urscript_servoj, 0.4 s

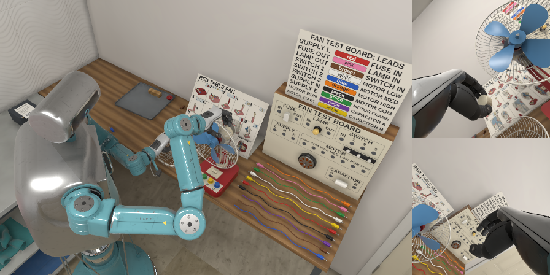R joints 88 27 -46 113 41 -90 32, 548 -87 469, 53 1 -85, 76 45 47, 34, tips 15 23 125, 21 71 125, 4 71 126. L joints 22 19 -63 123 -70 -102 71, 441 165 194, 70 40 -60, -49 -34 -80, 22, tips 16 -27 124, 21 -64 125, 4 -65 125. Torso joints 348. Base. Camera 173 -850 1281, 27 65 -71, 93 -36 2
servoj([1.5289, 0.4711, -0.8102, 1.9704, 0.7149, -1.5693, 0.5551]) # right
rq_move(165) # right
set_thumb([0.015, 0.023, 0.125]) # right
set_index([0.021, 0.071, 0.125]) # right
set_middle([0.004, 0.071, 0.126]) # right
servoj([0.3829, 0.3369, -1.0962, 2.1439, -1.2179, -1.7848, 1.2344]) # left
rq_move(196) # left
set_thumb([0.016, -0.027, 0.124]) # left
set_index([0.021, -0.064, 0.125]) # left
set_middle([0.004, -0.065, 0.125]) # left
set_torso([0.348])
set_base([0.000, 0.000, 0.0000])

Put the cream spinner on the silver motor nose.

servoj([1.5290, 0.4715, -0.8094, 1.9707, 0.7153, -1.5687, 0.5550]) # right
servoj([0.5037, 0.0710, -1.2457, 1.7753, -1.5135, -1.7690, 1.3047]) # left
rq_move(235) # left
set_thumb([0.017, -0.042, 0.120]) # left
set_index([0.020, -0.055, 0.122]) # left
set_middle([0.005, -0.059, 0.123]) # left
set_base([0.000, 0.000, 0.0001])
